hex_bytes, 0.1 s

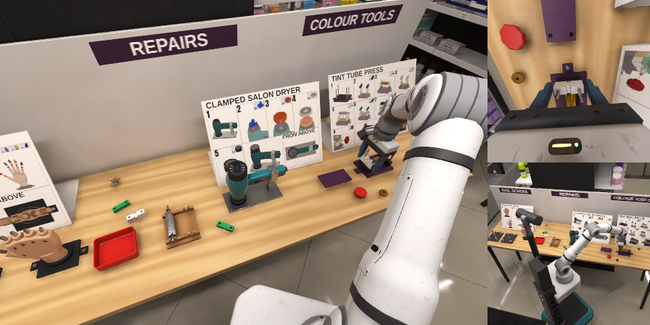R 457 619 576, 0 100 0, -34 0 94, 66. Base. Camera 669, 0 74 68, 100 0 0

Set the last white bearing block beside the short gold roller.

7FF8027D3800800800672800800800
